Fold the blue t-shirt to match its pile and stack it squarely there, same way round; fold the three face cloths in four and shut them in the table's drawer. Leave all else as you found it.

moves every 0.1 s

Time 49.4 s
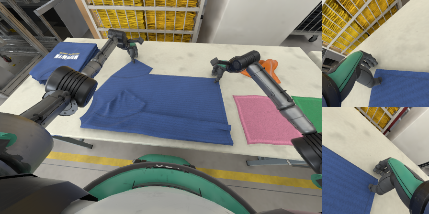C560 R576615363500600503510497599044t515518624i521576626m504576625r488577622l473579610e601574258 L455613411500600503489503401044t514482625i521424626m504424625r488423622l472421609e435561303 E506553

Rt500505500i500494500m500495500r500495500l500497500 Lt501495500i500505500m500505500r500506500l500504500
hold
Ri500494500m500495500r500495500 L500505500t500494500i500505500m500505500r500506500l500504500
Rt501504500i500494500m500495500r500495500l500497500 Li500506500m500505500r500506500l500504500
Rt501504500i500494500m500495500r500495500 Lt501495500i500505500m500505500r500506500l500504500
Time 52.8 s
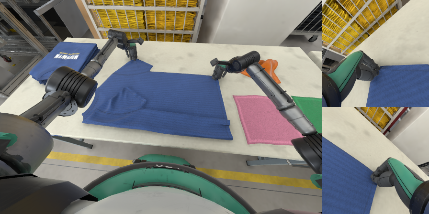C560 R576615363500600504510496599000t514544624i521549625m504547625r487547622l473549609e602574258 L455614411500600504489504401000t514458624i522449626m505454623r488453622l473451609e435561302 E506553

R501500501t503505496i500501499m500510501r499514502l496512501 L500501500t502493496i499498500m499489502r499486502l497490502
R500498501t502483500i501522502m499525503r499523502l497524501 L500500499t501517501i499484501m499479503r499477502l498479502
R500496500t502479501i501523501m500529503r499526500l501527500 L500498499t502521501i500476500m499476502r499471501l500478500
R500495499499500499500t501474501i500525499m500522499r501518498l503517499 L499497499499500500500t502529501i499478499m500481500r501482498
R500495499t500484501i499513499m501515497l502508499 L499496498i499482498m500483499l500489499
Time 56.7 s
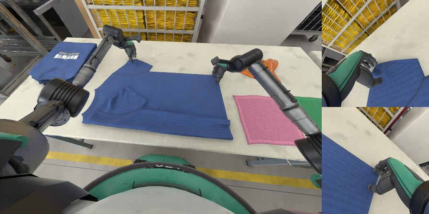C560 R575613360500600501510499599045t515517625i521577625m504577625r488577622l472579609e602573256 L454608402500600501489501401044t515483624i521423625m504423625r488423622l472421609e427567297 E506553

R500500500 L498509498
R500501500 L498508499
L499506499
L500503499
hold
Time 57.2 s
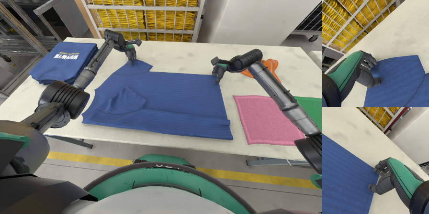C560 R575614360500600501510499599045t515517625i521577625m504577625r488577622l472579609e602573256 L454612402500600501489501401044t515483624i521423625m504423625r488423622l472421609e426569296 E506553

L499500500
hold
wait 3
R500500499
R500502499 L500502500
R500503500 L500503500
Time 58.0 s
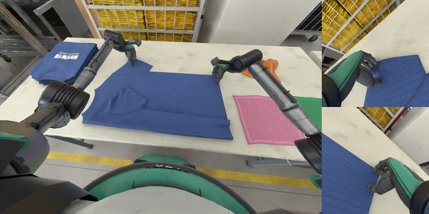C560 R575614360500600501510499599045t515517625i521577625m504577625r488577622l472579609e602573256 L453612402500600501489501401044t515483624i521423625m504423625r488423622l472421609e427569296 E506553

R500504500 L500504499
R500503500 L500503499
R500503500 L500503500
R500503500 L500504500
R500504500t500501499
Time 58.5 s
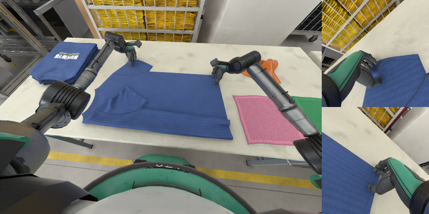C560 R575615361500600501510499599045t515517625i521577625m504576625r488577622l472579609e602574256 L454614402500600501489501401044t515483624i521424625m504423625r488423622l472421609e427569296 E506553

R500505500
Rt499501499 L500504500
hold
Lm500500501
hold
Rt500502501
hold
Rt500505500i500495500m500496500r500495500l500495500 Lt500495500i500505500m500505500r500505500l500505500
R500504500t500505500 L500505500
Rt500505500m500495500r500495500l500495500 Lm500505500r500505500l500505500
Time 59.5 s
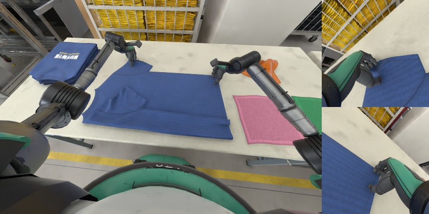C560 R575615361500600501510499599040t515518624i521573625m504574625r488573622l472575609e602574257 L454614402500600502489502401039t515480624i521427625m504427625r488427622l472425609e427569296 E506553

Rt500505500i500496500m500496500r500495500l500495500 Lt500496500i500504500m500505500r500505500l500505500
Ri500496500m500496500r500495500l500495500 Li500504500m500505500r500505500l500505500
Rt500505500i500496500m500496500r500495500l500495500 Lt501496500i500504500m500505500r500505500l500505500
Rt500505500i500495500m500496500r500495500l500495500 Lt501495500i500504500m500505500r500505500l501505500
Rt500506500m500496500r500495500l500495500 Li500504500m500505500r500505500l501505500
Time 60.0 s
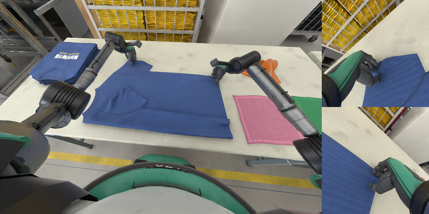C560 R575615361500600501510499599031t515521625i521567625m504568625r488566622l472568609e602574257 L454614402500600501489501401029t515477624i521432625m504434625r488434622l472432609e427569296 E506553

Rt500506500i500495500m500496501r500495500l500495500 Lt500495500i500504500m500505500r500505500l500505500
Rt500506500i500495500m500496501r500495500l500495500 Lt500495500i500504500m500505500r500505500l500505500
Rt500507500i500495500m500496500r500495500l500495500 L500504500t500494500i500504500m500505500r500505500l500505500
Rt500507500i500495500m500495500r500495500l500495500 Lt500494500i500504500m500505500r500505500l500505500
Rt500507500i500495500m500495500r500495500l500495500 Lt501494500i500504500m500505500r500505500l500505500
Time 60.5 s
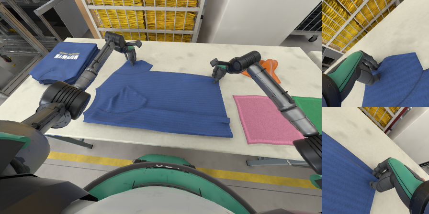C560 R575615361500600501510499599018t515528625i521560625m504561625r488558622l472560609e602574257 L454614402500600501489501401017t514472625i521438625m504442625r488442622l472440609e427569296 E506553

Rt500508499i500495500m500495500r500495500l501495500 L499505500t501494499i500504500m500505500r500505500l500505500
Rt500508499i500495500m500495500r500495500l501495500 Lt501493499i500504500m500505500r500505500l500505500
R500504500t500508499i500494500m500495500r500495500l500495500 Lt500494500i500504500m500505500r500505500l500505500
Ri500494500m500495500r500494500l500495500 Lt500495500i500504500m500505500r500505500l500505500
Rt501507500i500493499m500495500r500495500l500495500 Lt500495500i500504500m500505500r500505500l500505500
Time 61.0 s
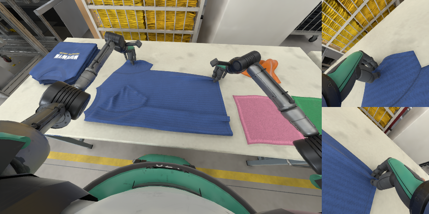C560 R575615361500600501510499599005t514535625i521554627m504554626r488550622l472552609e602574256 L454614402500600501489501401004t515465625i521444625m504449625r488449622l472448609e427569296 E506553

Rt501502500i500492498m500494500 Lt500493499i500504500m500505500
R500505500m500494499 Lt500497499i500505500
Rt501511497i499494498m500497499 Li500506499m500501499l501501500
R500505500t502524492i498488495m500496497 L499505500i500506499
Rt504535485i498482492m501494495 Lt500491498i500504499m500503499
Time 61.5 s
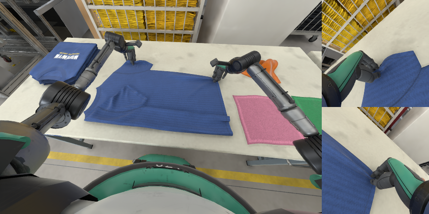C560 R575615361500600501510499599000t515536625i521551626m504550626r488547622l472549609e602574257 L454613402500600501489501401001t515466625i521448626m504451626r488453622l472451609e427569296 E506553

Rt505537483i498479491m501492495 Lt502479493i499509496m501507497
R501504500 Lt504468486i498515492m501510495
Lt504463483i498517492m501511495
Lm501511494
L499505500
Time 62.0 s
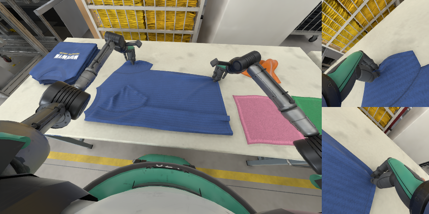C560 R575615360500600501510499599000t515537625i522551626m504551625r488547622l472549609e602574256 L454613402500600501489501401000t515463625i521449626m503452626r488453622l473451609e427569296 E506553

Rt504536482m501490495
hold
R500505501
hold
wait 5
R500503500 L501502500
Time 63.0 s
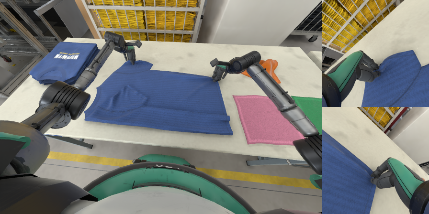C560 R576615361500600501510499599000t515537625i522551626m505551626r488547622l472549609e602574257 L454613402500600501489501401000t516463625i522449626m505451626r488453622l473451609e427569296 E506553

R500502500500500500500 L500498500
R500500500 L500491499
R500497499501500500500 L500484497
R500494498 L500478495501500499500
R500492497501500500500 L499476492
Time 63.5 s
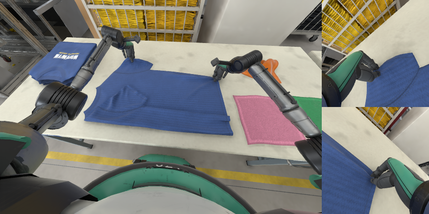C560 R575613360500600502510498599000t515537625i522551626m505551626r488547622l472549609e603574255 L453606400501600502490502401000t516463625i522449626m506451626r488453622l473451609e425569295 E506553

R500491497501500500500 L499476490501500500500
R499492497501500500500 L499477490501500500500
R500493496502500500500 L498478488
R499493496 L498479486501500500500
R500494495 L498481483501500500500
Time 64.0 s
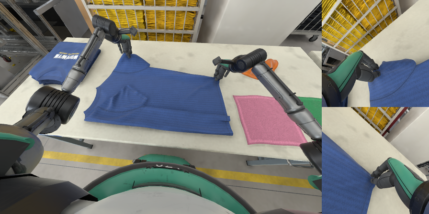C560 R575610358500600504510496599000t515537625i522551626m505551626r488547622l472549609e604573254 L453595394501600504490504401000t516463625i522449626m506451626r488453622l473451609e419570292 E506553

R500494495501500500500 L499483481501500500500
R500495494502500500500 L498485480501500500500
R499496494 L498485479
R499496494501500500500 L498488478501500499500
R500496494501500499500 L498489477501500499500
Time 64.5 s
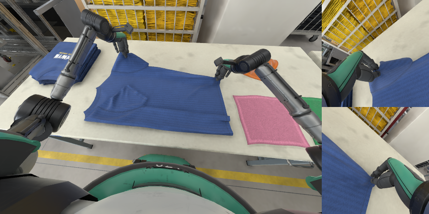C560 R575607355500600507510493599000t515537625i522551626m505551626r488547622l472549609e606572251 L452588383501600507490507401000t516463625i522449626m506451626r488453622l473451609e412572287 E506553

R500497493502500499500 L498491477501500500500
R499497493 L497491476501500500500
R499497493501500500500 L497493475
R500497493501500500500 L497494475501500500500
R500499493501500500500 L498495475501500500500
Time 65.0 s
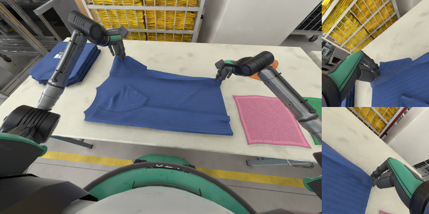C560 R575606352501600509510491599000t515537625i522551626m505551626r488547622l472549609e608572248 L450584371501600509490509401000t516463625i522448626m506451626r488453622l473451609e404575279 E506553

R499499493502500500500 L498497475501500500500e484500484
R499499493 L497499475
R499500492501500500500 L497501475501500500500
R500500493501500500500 L498502475
R500500493501500500500 L498503475501500500500
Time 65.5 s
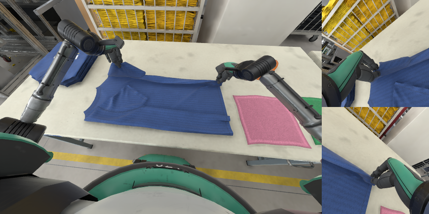C560 R574606348501599512510488599000t515537625i522551626m505551626r488547622l472549609e610571244 L449584358501599511490511401000t516463625i522448626m506451626r488453622l473451609e397575270 E506553

R500500493501500500500 L498504475
R499500493502500500500 L497505475501500499500
R499501493 L497506475501500499500
R500501493501500500500 L497508475501500500500
R500501493501500500500 L498510477501500500500
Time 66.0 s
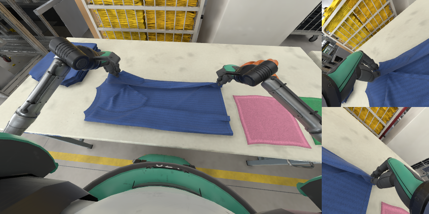C560 R574606345501599514510486598000t515538625i522552626m505551626r488547622l472549609e612571240 L448587345502599514490514401000t516463625i522448626m506451626r488453622l473451609e390575258 E506553

R500502494502500500500 L498512478501500500500
R499503494 L498514479501500500500
R499503494502500499500 L498516480501500500500
R500504495 L498518483502500500500
R500505496502500500500 L498520485
